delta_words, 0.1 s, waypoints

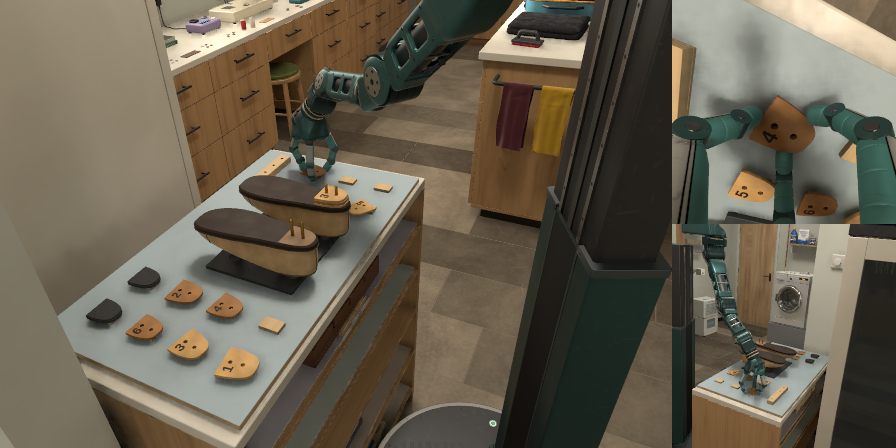R -87 636 1177, 0 100 0, 83 0 -56, 48, tips 0 -32 152, 28 16 152, -28 16 152. Base. Camera 664, -3 57 82, 100 5 0

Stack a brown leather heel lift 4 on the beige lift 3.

R up 2 near 1 close 16t500512496i484491494m515491494 B499500500
